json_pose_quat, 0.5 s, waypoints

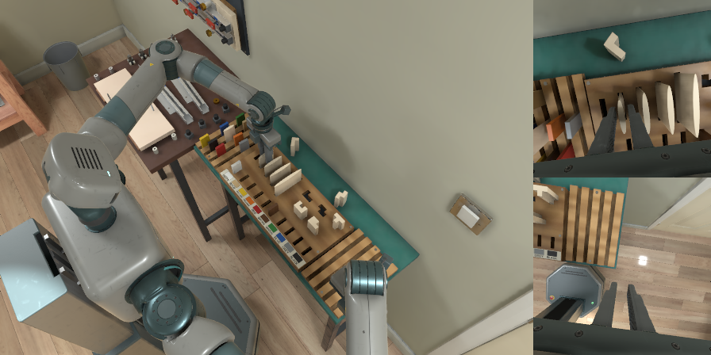R 407 -433 167, 0 0 -100, -1 -100 0, 21. L 575 153 42, 0 0 -100, -1 -100 0, 23. Base. Camera 144 -550 1200, 28 46 -84, 80 -60 -6
{"right": {"position": [0.407, -0.433, 0.167], "rotation": [0.001, -1.000, 0.003, -0.001], "gripper": 0.021}, "left": {"position": [0.575, 0.153, 0.042], "rotation": [0.002, -1.000, 0.004, 0.001], "gripper": 0.023}, "base": [0.000, 0.000, 0.000]}

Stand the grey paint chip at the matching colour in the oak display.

{"left": {"position": [0.573, 0.164, 0.090], "rotation": [0.002, -1.000, 0.006, 0.001]}}
